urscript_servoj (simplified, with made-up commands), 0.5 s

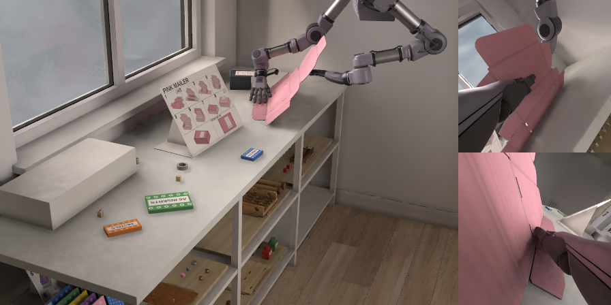R joints 29 1 42 49 -79 -99, 476 -138 751, -8 18 -98, 6 98 17, 29, tips 54 105 74, 30 143 98, 5 155 100, -20 146 96, -44 120 88. L joints -58 -2 136 72 -37 -89, 197 113 916, 48 -27 -83, -63 56 -54, 30, tips 56 -103 74, 30 -144 97, 5 -153 102, -20 -143 99, -44 -122 85. Torso joints 640. Base. Camera 413 2835 1793, 7 -91 -41, -100 -8 1
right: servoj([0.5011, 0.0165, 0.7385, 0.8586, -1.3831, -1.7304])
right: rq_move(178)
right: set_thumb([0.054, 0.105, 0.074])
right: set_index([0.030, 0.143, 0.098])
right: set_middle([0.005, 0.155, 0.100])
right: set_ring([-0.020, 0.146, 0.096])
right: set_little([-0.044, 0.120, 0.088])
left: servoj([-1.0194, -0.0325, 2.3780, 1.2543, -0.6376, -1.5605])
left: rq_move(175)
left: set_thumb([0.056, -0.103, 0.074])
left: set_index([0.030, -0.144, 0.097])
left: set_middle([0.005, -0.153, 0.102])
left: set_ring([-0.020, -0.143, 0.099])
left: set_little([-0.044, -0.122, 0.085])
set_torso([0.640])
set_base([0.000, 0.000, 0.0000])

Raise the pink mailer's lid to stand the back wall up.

right: servoj([0.4947, 0.0000, 0.7381, 0.7761, -1.3622, -1.6891])
right: rq_move(212)
right: set_thumb([0.056, 0.104, 0.074])
right: set_index([0.030, 0.142, 0.098])
right: set_middle([0.005, 0.139, 0.116])
right: set_ring([-0.019, 0.142, 0.099])
right: set_little([-0.045, 0.122, 0.085])
left: servoj([-0.9685, 0.2137, 2.0273, 1.8067, -0.6506, -2.0224])
left: rq_move(174)
left: set_ring([-0.020, -0.147, 0.095])
left: set_little([-0.044, -0.122, 0.086])
